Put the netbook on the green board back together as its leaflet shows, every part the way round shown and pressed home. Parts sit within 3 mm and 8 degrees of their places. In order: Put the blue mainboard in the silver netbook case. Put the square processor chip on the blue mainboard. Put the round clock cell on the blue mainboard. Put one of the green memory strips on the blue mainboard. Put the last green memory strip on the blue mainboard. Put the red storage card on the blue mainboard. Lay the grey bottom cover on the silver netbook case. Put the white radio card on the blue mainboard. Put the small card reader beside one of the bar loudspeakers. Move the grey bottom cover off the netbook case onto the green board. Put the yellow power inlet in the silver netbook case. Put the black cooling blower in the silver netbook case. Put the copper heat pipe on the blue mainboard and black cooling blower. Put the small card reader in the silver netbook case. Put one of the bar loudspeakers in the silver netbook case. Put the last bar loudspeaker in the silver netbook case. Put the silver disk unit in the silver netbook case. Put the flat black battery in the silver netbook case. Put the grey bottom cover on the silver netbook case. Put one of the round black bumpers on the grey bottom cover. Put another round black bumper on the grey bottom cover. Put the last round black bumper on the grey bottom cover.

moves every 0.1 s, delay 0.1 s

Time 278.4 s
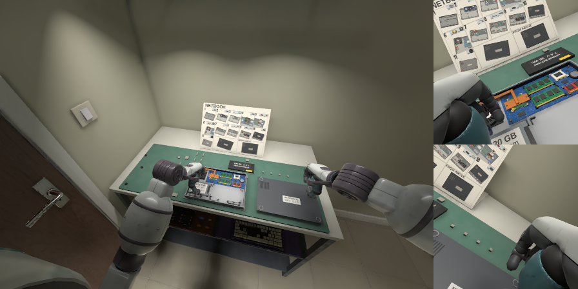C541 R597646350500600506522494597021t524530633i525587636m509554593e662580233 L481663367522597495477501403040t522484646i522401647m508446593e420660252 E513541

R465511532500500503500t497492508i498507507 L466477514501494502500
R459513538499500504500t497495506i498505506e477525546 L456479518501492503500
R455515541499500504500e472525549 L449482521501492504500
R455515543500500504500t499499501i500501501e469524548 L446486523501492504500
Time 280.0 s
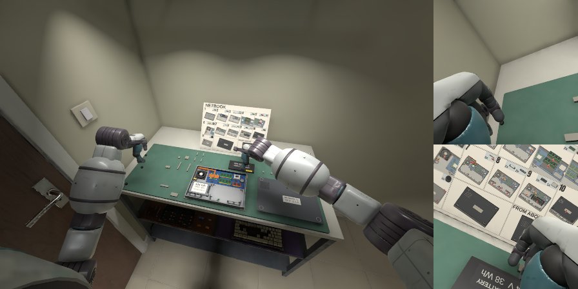C541 R538668406480598503522502597036t523519641i523597643m509554593e616607289 L404645400500600506519506402040t522484646i522401647m508446593e395646271 E513541

L490498504501498501500
L497499501
hold
hold
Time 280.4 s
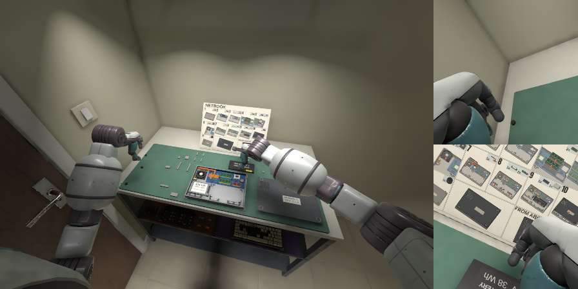C541 R537668406480598503522501597036t523519641i523597643m509554593e616608288 L400645401499600507521507402040t522484646i522401647m508446593e394645272 E513541

hold
R500504500
R500508500
R500513500500500501500
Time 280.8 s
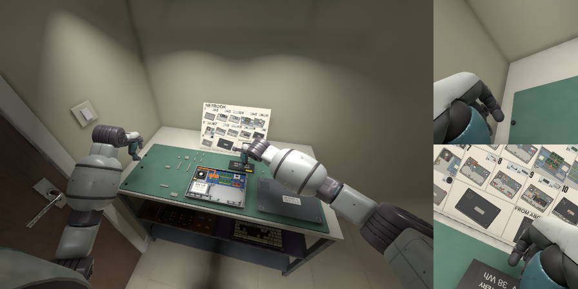C541 R537669406480598503522501597036t523519641i523597643m509554593e615608288 L400645401499600507521507402040t522484646i522401647m508446593e394645272 E513541

R500513500
R500513500
R500510500501500500500
R501507500
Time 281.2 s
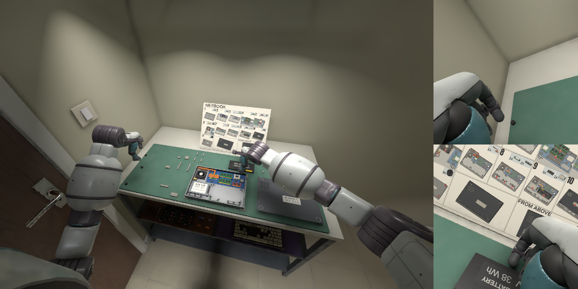C541 R537674406479598504522501598036t523519641i523597643m509554593e614611287 L400645401499600507521507402040t522484646i522401647m508446593e394645272 E513541

R500505500
R500503500
hold
Rt500500501
